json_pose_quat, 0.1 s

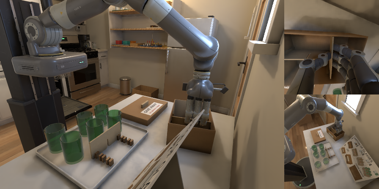R 759 39 92, 1 -8 -100, 5 -100 8, 0, tips 0 -11 176, 30 10 178, 0 10 178, -30 10 178. Base. Camera 729 -565 421, -30 88 -36, 94 33 1
{"arm": {"position": [0.759, 0.039, 0.092], "rotation": [0.042, 0.999, 0.023, 0.002], "gripper": 0.000, "thumb": [0.000, -0.011, 0.176], "index": [0.030, 0.010, 0.178], "middle": [0.000, 0.010, 0.178], "ring": [-0.030, 0.010, 0.178]}, "base": [0.000, 0.000, 0.000]}

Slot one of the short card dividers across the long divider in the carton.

{"arm": {"position": [0.759, 0.039, 0.082], "rotation": [0.042, 0.999, 0.023, 0.003], "thumb": [0.000, 0.009, 0.165], "index": [0.030, 0.000, 0.174], "middle": [0.000, 0.000, 0.174], "ring": [-0.030, 0.000, 0.174]}}
